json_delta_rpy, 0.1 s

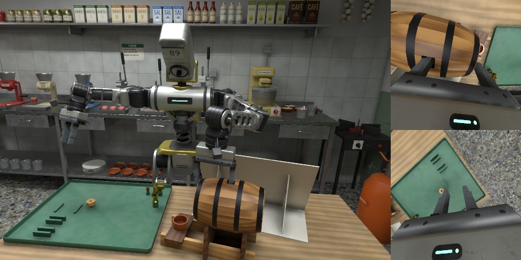R 376 -414 1068, 37 -17 -91, -41 -91 0, 32. L 575 174 1026, 0 -3 -100, -20 -98 3, 95. Base. Camera 1258 176 1403, -95 -8 -29, -9 100 2

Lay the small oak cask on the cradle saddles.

{"right": {"position": {"x": 0.9, "y": 12.0, "z": -3.5}, "rotation": {"roll": 0.2, "pitch": 0.9, "yaw": 0.9}}, "left": {"position": {"x": 0.2, "y": 0.7, "z": 13.4}, "rotation": {"roll": 0.0, "pitch": 0.0, "yaw": 0.8}}}
